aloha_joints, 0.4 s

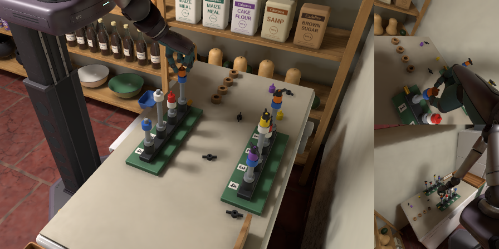R joints 40 53 42 130 6 -21 -59, 437 71 208, 2 1 -100, 84 54 3, 10, tips 15 30 124, 15 65 125, 7 44 63, -10 42 56, -22 42 51. Torso joints 932. Base. Camera 870 -681 739, -36 66 -66, 88 48 0
[0.702, 0.925, 0.726, 2.268, 0.113, -0.368, -1.034, 0.11, 0.015, 0.030, 0.124, 0.015, 0.065, 0.125, 0.007, 0.044, 0.063, -0.010, 0.042, 0.056, -0.022, 0.042, 0.051, 0.932, 0.000, 0.000, 0.000]

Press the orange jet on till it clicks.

[0.703, 0.907, 0.732, 2.272, 0.121, -0.358, -1.029, 0.14, 0.015, 0.026, 0.124, 0.015, 0.068, 0.125, 0.007, 0.043, 0.069, -0.010, 0.042, 0.060, -0.022, 0.041, 0.054, 0.932, 0.000, 0.000, 0.000]
